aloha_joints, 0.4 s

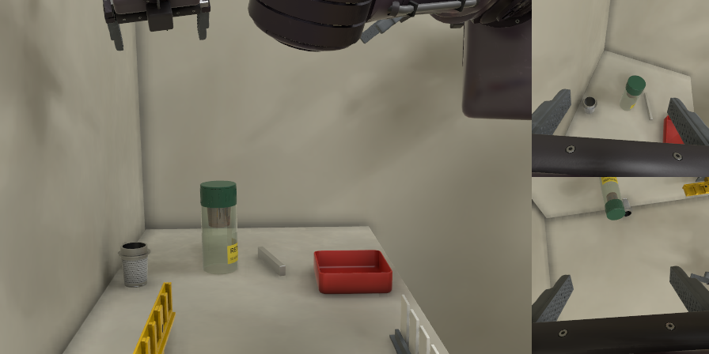R joints 66 127 -45 144 -30 32 -67, 384 -253 459, 60 54 -59, -59 80 13, 110. L joints 52 76 -28 112 -59 20 -94, 534 223 446, 50 -69 -52, -76 -64 12, 110. Torso joints 809. Base. Camera -86 1004 414, 49 -85 -18, -87 -49 -1
[0.906, 1.328, -0.494, 1.956, -1.030, 0.352, -1.638, 1.00, 1.153, 2.212, -0.791, 2.511, -0.525, 0.556, -1.163, 1.00, 0.809, 0.000, 0.000, 0.000]

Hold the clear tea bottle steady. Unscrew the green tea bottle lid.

[0.715, 1.330, -0.543, 2.095, -0.782, 0.139, -1.618, 1.00, 1.159, 1.766, -0.683, 2.483, -0.970, 0.246, -0.946, 1.00, 0.808, 0.000, 0.000, 0.000]
